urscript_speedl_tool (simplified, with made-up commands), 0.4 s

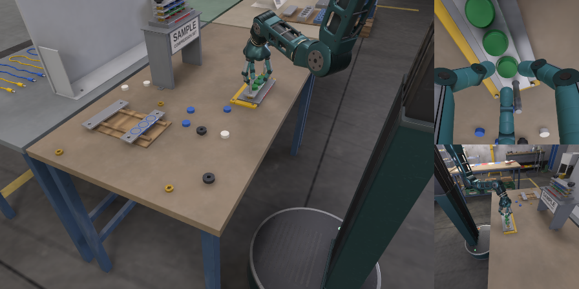R 134 565 1043, 0 100 0, 18 0 -98, 34, tips 0 -25 152, 21 12 152, -22 13 153. Base. Camera 1442, -1 65 76, 100 2 0

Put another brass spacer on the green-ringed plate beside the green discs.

speedl(in_tool([-0.072, 0.031, -0.083, 0.00, 0.01, 0.24]), a=5)
rq_move(203)
set_thumb([0.000, 0.004, -0.001])
set_index([-0.006, -0.003, -0.002])
set_middle([0.008, -0.005, -0.004])
set_base([0.000, 0.000, 0.000])
